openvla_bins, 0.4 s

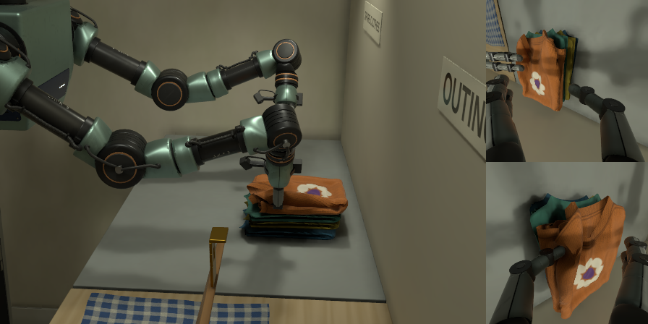R 78 81 1418, 1 63 78, 6 -77 63, 84, tips 0 -11 143, 12 89 139, -12 90 139. L 105 -47 1598, -4 98 -22, 3 22 98, 84, tips 0 11 142, 12 -90 138, -12 -90 139. Base. Camera 628, 2 -95 -33

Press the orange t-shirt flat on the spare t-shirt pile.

126 128 132 128 128 128 169 128 128 128 128 128 128 128 128 128 128 128 128 128 128 128 169 128 128 128 128 128 128 128 128 128 128 128 128
